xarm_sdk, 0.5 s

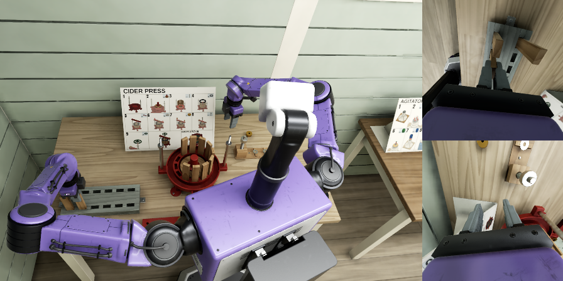R 580 -259 164, 0 0 -100, -100 0 0, 45. L 480 440 122, 0 0 -100, 95 -33 0, 11. Base. Camera -198 320 1198, 53 -34 -78, -43 -90 9
right.set_servo_cartesian([580.1, -258.8, 163.7, -180.0, -0.2, -90.1])
right.set_gripper_position(411)
left.set_servo_cartesian([479.7, 440.2, 121.9, 179.9, -0.1, 70.9])
left.set_gripper_position(99)
base.move(0.0, 0.0, 0.0)

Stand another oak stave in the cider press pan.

right.set_servo_cartesian([580.4, -258.9, 163.4, -180.0, -0.2, -90.1])
left.set_servo_cartesian([496.4, 399.8, 176.0, 180.0, 0.0, 79.2])
left.set_gripper_position(0)
